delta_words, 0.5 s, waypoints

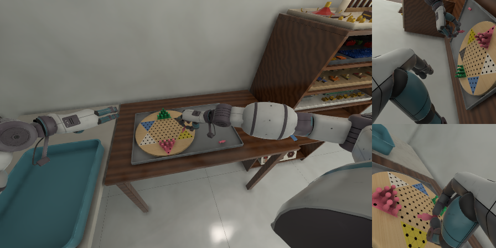R -6 576 530, -28 92 26, -83 -37 41, 0, tips 24 43 133, 27 69 136, 8 55 79. L -373 420 423, -11 66 75, -92 22 -32, 119, tips 21 14 152, 30 -130 154, 6 -130 154. Base. Camera 686, 0 72 69, 100 0 0

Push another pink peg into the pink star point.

R left 66 up 2 near 69 tipaway 30 ccw 36 tipright 8t502510495i502490495m500500500 L right 0 tipaway 0t500500500i500500500m500500500 B500500500
